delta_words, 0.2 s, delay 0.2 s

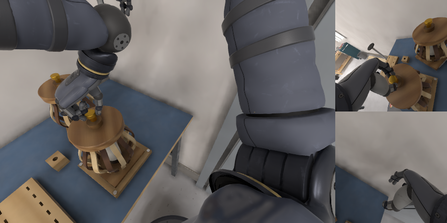R -149 117 497, 0 100 0, 54 0 84, 58, tips 15 10 125, 24 83 126, 6 84 126, -10 40 66, -22 39 59. L -205 285 258, 0 100 0, 95 0 31, 20, tips 15 -28 124, 24 -63 125, 6 -63 125, -10 -40 64, -21 -39 58. Base. Camera 570, 0 73 68, 100 0 0

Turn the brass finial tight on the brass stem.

R right 0 open 1t500499500i500500500m500501500l500500500 L down 1 near 1 cw 9 close 15t501485496i499507498m500506498r500500496l501499496 B500500500
